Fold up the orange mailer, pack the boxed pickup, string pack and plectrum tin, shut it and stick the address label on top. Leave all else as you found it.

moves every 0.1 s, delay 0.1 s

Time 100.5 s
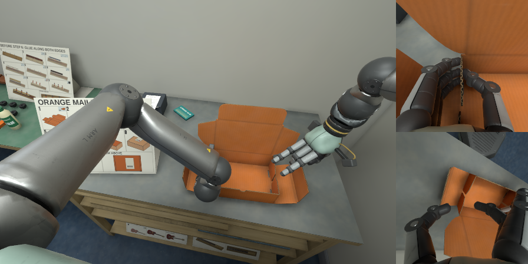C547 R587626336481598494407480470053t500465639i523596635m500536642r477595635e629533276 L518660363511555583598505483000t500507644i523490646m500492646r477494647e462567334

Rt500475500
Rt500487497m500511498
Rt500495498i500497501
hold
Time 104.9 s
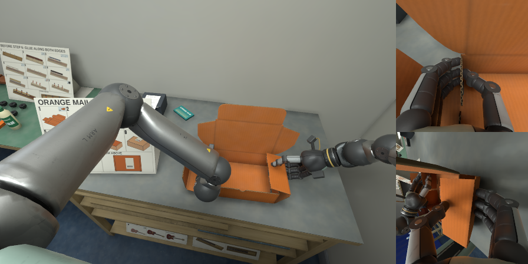C547 R580649348435571525574567505049t500466646i523534647m500532647r477531646e639558264 L518660364511555583598505483000t500507644i523490646m500492646r477494647e462567334

R487500502511504486500t500502499i500495500
R489502503510505486500t500502500i500495500m500498500
R490504503510506485500
R491505503510507485500
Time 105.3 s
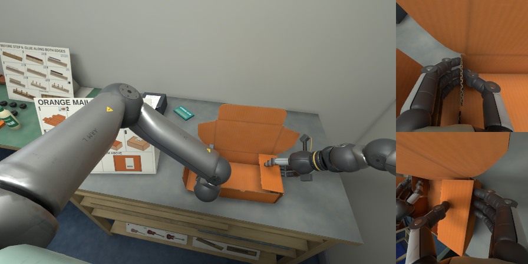C547 R575649350454578542588547509046t500467645i523531647m500531647r477531646e640556262 L518660364511555583598505483000t500507644i523490646m500492646r477494647e462567334

R492506503510507486500
R494508503511507487500m500501500
R494509503511508487500i500498499
R495510504511508488500
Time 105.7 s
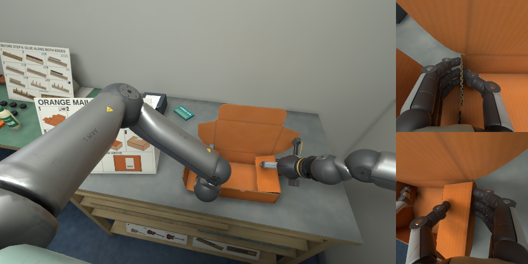C547 R573651351476578558596526505045t500468645i523530647m500531647r477531646e639558264 L518660364511555583598505483000t500507644i523490646m500492646r477494647e462567334

R495511504512508488500i500499499
R497511503509507489500t500510498i500494499m500494499r500495499
R501509504503506493500t500520494i500489498m500489498r500490498
R504508505499504496500t500526491i500484497m500485497r500485497
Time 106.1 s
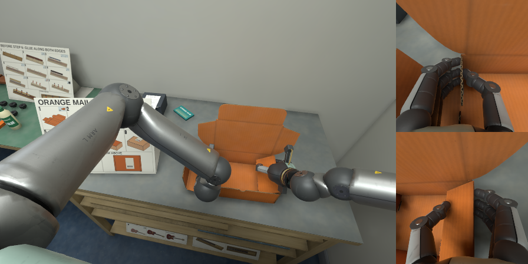C547 R572654352497570572600509496044t500469645i523530646m500531647r477531646e635564270 L518660364511555583598505483000t500507644i523490646m500492646r477494647e462567334

R505508505497504496500t500521492i500485497m500487497
R505509506497504497500t500516494i500484496m500485496r500486497
R505509506498503497500t500508498i500487498m500489498r500489498
R505508505498502497500t500504500i500491499m500493499r500493499
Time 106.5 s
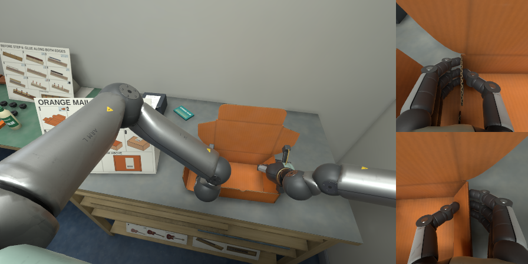C547 R574657354506571570599503489015t500487640i523520644m500520644r477520644e632565274 L518660364511555583598505483000t500507644i523491646m500492646r477494647e462567334

Rt500501502i500497501m500498501r500499501
R503508504t500498503i500500501m500501501r500501501
Rt500496503i500501501m500502501r500502501
Rt500495503m500502501r500502501
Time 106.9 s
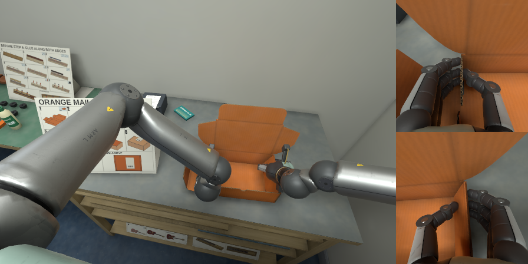C547 R575657355509571570599500487016t500484642i523518645m500519645r477519645e632566275 L518660364511555583598505483000t500507644i523491646m500492646r477494647e463567335

R502507503496500500500t500495502i500502501m500502501r500503501
R500510504492500501500i500502500m500503501r500503501
R499510503492500501500t500498500i500502500
R500505502495500500500r500502500
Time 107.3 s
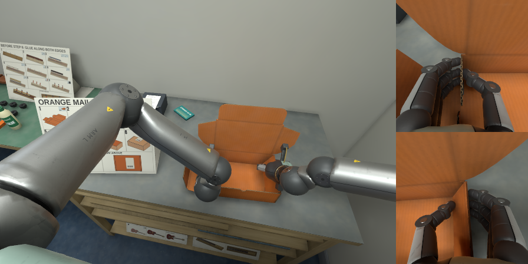C547 R575659355508575566599500487025t500478645i523520646m500521646r477522646e630566276 L518660364511555583598505483000t500507644i523491646m500492646r477494647e462567334

R501502501498500500500i500501500
Rm500501500
Rt500506498i500498499m500498499r500498499
Rt500515495i500493498m500493498r500493498
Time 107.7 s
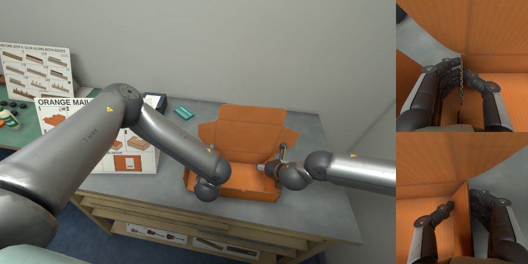C547 R575661355508578562599500488028t500476645i523521646m500522646r477523646e629566277 L518660363511555583598505483000t500507644i523491646m500492646r477494647e462567334

Rt500523491i500488497m500489497r500488497
Rt500524490i500488497m500489497r500489497
R500502500t500523490i500487496m500489497r500489497
R500504500t500522490i500487496m500489497
